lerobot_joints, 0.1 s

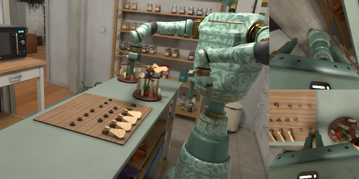R joints 88 37 -95 91 110 -97 116, 512 -198 198, 7 -3 -100, -52 -86 -1, 11. L joints 85 45 -107 134 98 -93 119, 298 163 160, -1 0 -100, 0 -100 0, 110. Torso joints 420. Base. Camera 1017 977 504, -40 -87 -30, -92 39 10
{"right_j1.pos": 87.7, "right_j2.pos": 37.0, "right_j3.pos": -94.8, "right_j4.pos": 91.1, "right_j5.pos": 109.9, "right_j6.pos": -97.0, "right_j7.pos": 116.0, "right_grip.pos": 10, "left_j1.pos": 85.5, "left_j2.pos": 45.1, "left_j3.pos": -106.8, "left_j4.pos": 133.6, "left_j5.pos": 98.3, "left_j6.pos": -93.3, "left_j7.pos": 119.3, "left_grip.pos": 100, "t1.pos": 420.0, "forward.pos": 0.0, "left.pos": 0.0, "turn_left.pos": 0.0}

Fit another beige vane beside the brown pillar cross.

{"right_j1.pos": 91.8, "right_j2.pos": 42.5, "right_j3.pos": -92.9, "right_j4.pos": 92.6, "right_j5.pos": 116.2, "right_j6.pos": -102.1, "right_j7.pos": 107.5, "right_grip.pos": 8, "left_j1.pos": 85.5, "left_j2.pos": 45.1, "left_j3.pos": -106.8, "left_j4.pos": 133.6, "left_j5.pos": 98.3, "left_j6.pos": -93.4, "left_j7.pos": 119.4, "left_grip.pos": 100, "t1.pos": 420.0, "forward.pos": -0.2, "left.pos": -0.2, "turn_left.pos": 0.0}
